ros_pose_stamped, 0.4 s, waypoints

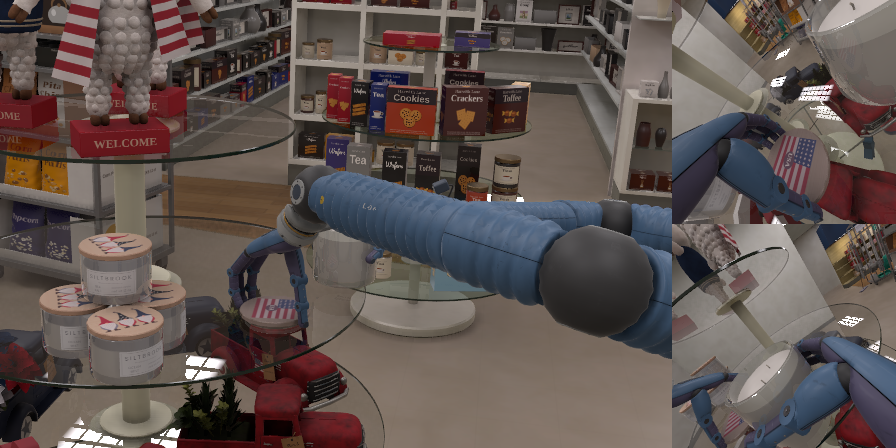R 862 165 75, 26 95 -17, 97 -26 0, 106, tips 14 -20 141, 22 100 142, 5 101 142, -11 103 138. L 898 334 16, -1 1 -100, -97 26 2, 107, tips 15 16 142, 23 -105 142, 6 -106 142, -11 -101 137. Camera 248 1504 588, 41 -86 -30, -90 -44 4
right_pose: {position: {x: 0.8620, y: 0.1649, z: 0.0752}, orientation: {x: -0.608, y: -0.465, z: -0.510, w: 0.392}}
right_gripper: {position: 0.1057}
right_thumb: {thumb_x: 0.0142, thumb_y: -0.0198, thumb_z: 0.1408}
right_index: {index_x: 0.0223, index_y: 0.1004, index_z: 0.1421}
right_middle: {middle_x: 0.0053, middle_y: 0.1014, middle_z: 0.1425}
right_ring: {ring_x: -0.0111, ring_y: 0.1031, ring_z: 0.1380}
left_pose: {position: {x: 0.8983, y: 0.3336, z: 0.0162}, orientation: {x: 0.608, y: -0.794, z: -0.009, w: 0.001}}
left_gripper: {position: 0.1066}
left_thumb: {thumb_x: 0.0153, thumb_y: 0.0161, thumb_z: 0.1420}
left_index: {index_x: 0.0232, index_y: -0.1053, index_z: 0.1416}
left_middle: {middle_x: 0.0059, middle_y: -0.1056, middle_z: 0.1420}
left_ring: {ring_x: -0.0105, ring_y: -0.1008, ring_z: 0.1374}

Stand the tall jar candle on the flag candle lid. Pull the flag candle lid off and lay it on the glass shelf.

right_pose: {position: {x: 0.8617, y: 0.1654, z: 0.0770}, orientation: {x: -0.608, y: -0.466, z: -0.510, w: 0.391}}
right_gripper: {position: 0.0908}
right_thumb: {thumb_x: 0.0186, thumb_y: 0.0182, thumb_z: 0.1468}
right_index: {index_x: 0.0213, index_y: 0.0680, index_z: 0.1397}
right_middle: {middle_x: 0.0063, middle_y: 0.0809, middle_z: 0.1402}
right_ring: {ring_x: -0.0103, ring_y: 0.0971, ring_z: 0.1382}
left_pose: {position: {x: 0.8983, y: 0.3336, z: 0.0180}, orientation: {x: 0.608, y: -0.794, z: -0.010, w: 0.001}}
left_gripper: {position: 0.1091}
left_thumb: {thumb_x: 0.0152, thumb_y: 0.0174, thumb_z: 0.1415}
left_index: {index_x: 0.0233, index_y: -0.1077, index_z: 0.1415}
left_middle: {middle_x: 0.0059, middle_y: -0.1078, middle_z: 0.1420}
left_ring: {ring_x: -0.0107, ring_y: -0.1031, ring_z: 0.1374}
